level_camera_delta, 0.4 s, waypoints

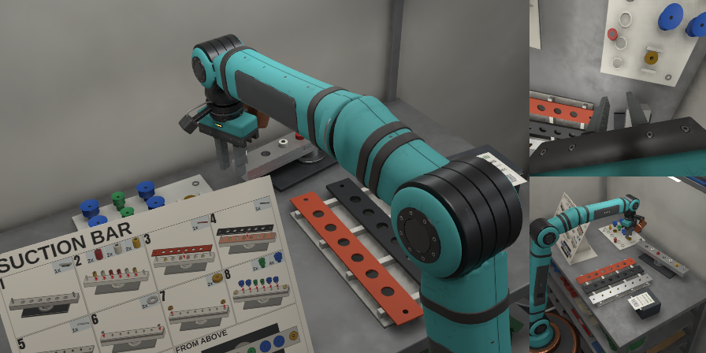R -96 732 1048, 2 100 -1, -79 2 61, 31. Base. Camera 849, -3 59 81, 100 4 0

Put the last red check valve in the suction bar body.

R426541424496500497500 B500500500
